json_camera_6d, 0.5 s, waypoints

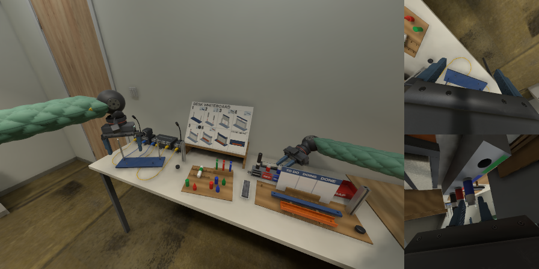R 439 173 747, -80 59 0, 30 41 -86, 29. L -335 67 590, 0 90 43, -97 10 -21, 110. Base. Camera 579, 0 -90 -44
{"right": {"position": [0.439, 0.173, 0.747], "rotation": [0.510, 0.690, 0.513, 0.304, 0.414, -0.858], "gripper": 0.029}, "left": {"position": [-0.335, 0.067, 0.590], "rotation": [0.231, 0.422, -0.877, -0.973, 0.100, -0.208], "gripper": 0.110}, "base": [0.000, 0.000, 0.000]}

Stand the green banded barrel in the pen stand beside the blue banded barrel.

{"right": {"position": [0.351, 0.112, 0.710], "rotation": [0.676, 0.711, 0.193, 0.043, 0.223, -0.974], "gripper": 0.029}, "left": {"position": [-0.335, 0.067, 0.590], "rotation": [0.231, 0.423, -0.876, -0.973, 0.101, -0.208], "gripper": 0.110}, "base": [0.000, 0.000, 0.000]}
